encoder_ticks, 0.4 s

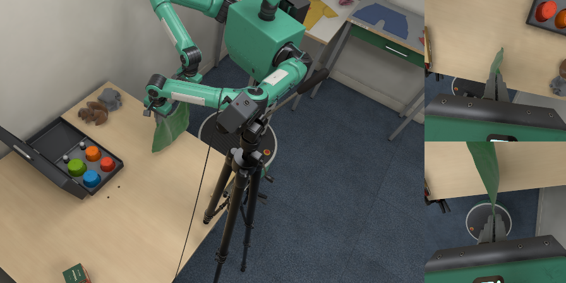R joints 117 20 -113 113 -73 68 66, 479 -19 290, 3 2 -100, 32 -95 -1, 2. L joints 102 15 -102 71 -76 86 -107, 692 49 301, 0 0 -100, 33 -94 0, 2. Torso joints 620. Base. Camera 1177 810 1418, -44 -39 -81, -76 64 11
3376,2273,766,3333,1220,2823,2804,2,3205,2221,890,2853,1178,3023,833,2,620,0,0,2048

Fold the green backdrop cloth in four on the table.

3375,2264,765,3324,1248,2838,2836,0,3194,2213,889,2846,1169,3012,792,1,620,0,0,2048
